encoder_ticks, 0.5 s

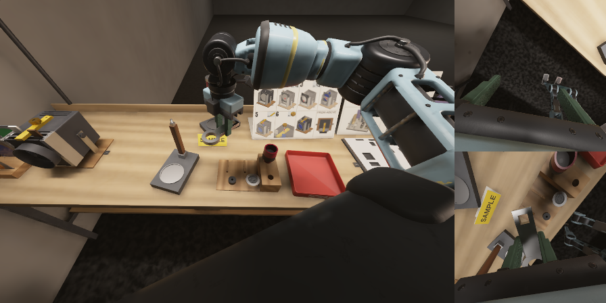R joints 125 34 -94 94 -81 92 -51, 521 -163 1029, -1 -1 -100, -93 -36 1, 29. L joints 12 118 20 101 118 -92 19, 412 467 1143, 0 0 -100, 0 -100 0, 110. Torso joints 436. Base. Head -22 48. Camera 170 -30 1345, 61 -25 -75, -38 -92 0
3465,2432,975,3116,1132,3095,1464,29,2189,3386,2280,3196,3392,1002,2264,110,436,0,0,2048,1792,2600

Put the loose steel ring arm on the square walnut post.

3471,2315,1012,3026,1143,3126,1255,0,2188,3386,2279,3196,3392,1002,2264,110,436,0,0,2048,1793,2600
